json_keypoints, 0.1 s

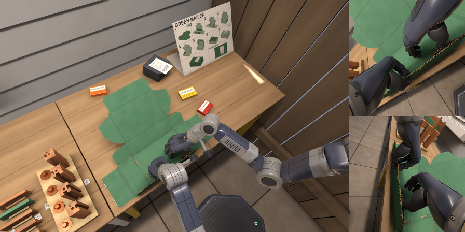R 500 77 43, -7 4 -100, 54 84 0, 41, tips 15 19 125, 21 76 126, 4 75 125, -12 75 122, -28 78 109. L 477 178 46, -20 3 -98, -97 13 21, 0, tips 15 -39 124, 21 -52 125, 5 -52 124, -13 -50 122, -28 -50 110. Base. Camera 330 335 896, 33 -39 -86, -67 -74 7
{"right": {"points": [508.6, 72.0, 163.1, 483.4, 51.8, 43.6, 516.4, 102.8, 43.4], "thumb": [15.3, 19.4, 125.0], "index": [20.9, 75.6, 125.7], "middle": [4.4, 74.6, 124.8], "ring": [-12.4, 75.3, 121.8], "little": [-27.7, 77.8, 109.2]}, "left": {"points": [501.7, 173.9, 163.9, 467.6, 179.0, 48.5, 487.0, 176.3, 44.4], "thumb": [15.0, -38.9, 124.0], "index": [20.6, -52.2, 125.3], "middle": [4.5, -52.0, 123.5], "ring": [-13.3, -49.5, 121.8], "little": [-28.1, -49.8, 109.5]}, "base": [0.0, 0.0, 0.000]}

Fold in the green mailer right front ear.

{"right": {"points": [509.1, 70.8, 162.4, 483.6, 50.1, 42.9, 517.2, 101.9, 42.7], "thumb": [16.2, 19.0, 125.3], "index": [20.9, 75.1, 125.2], "middle": [4.4, 74.8, 124.8], "ring": [-12.4, 75.2, 121.7], "little": [-27.7, 78.1, 109.3]}, "left": {"points": [501.2, 172.6, 159.0, 466.3, 177.5, 43.9, 485.6, 174.8, 39.6], "thumb": [17.1, -66.0, 112.0], "index": [19.2, -36.9, 118.6], "middle": [4.1, -48.5, 122.0], "ring": [-11.8, -44.6, 119.7], "little": [-28.0, -49.7, 109.5]}, "base": [0.1, 0.2, 0.000]}
